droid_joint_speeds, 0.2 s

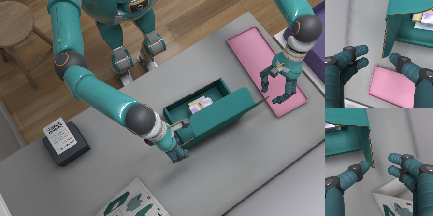R joints 123 49 -58 46 -87 87 -147, 727 -154 1053, 31 33 -89, 95 -15 28, 29, tips 0 -23 145, 12 23 146, -12 22 146. L joints 121 54 -58 51 -86 87 -147, 721 189 1052, 32 -33 -89, -94 -17 -28, 33, tips 0 26 146, 12 -25 147, -12 -24 147. Torso joints 373. Base. Camera 834 -281 1948, -25 15 -96, 48 88 1

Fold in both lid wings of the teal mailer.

[-0.21, 0.12, 0.02, 0.41, -0.02, -0.20, 0.15, 0.83, 0.000, 0.000, 0.000, 0.000, -0.005, 0.000, 0.000, 0.000, 0.000, -0.20, 0.10, 0.02, 0.37, -0.01, -0.19, 0.19, 0.81, 0.000, -0.005, 0.000, 0.000, 0.005, 0.000, 0.000, 0.005, 0.000, 0.000, 0.000, 0.000, 0.00]
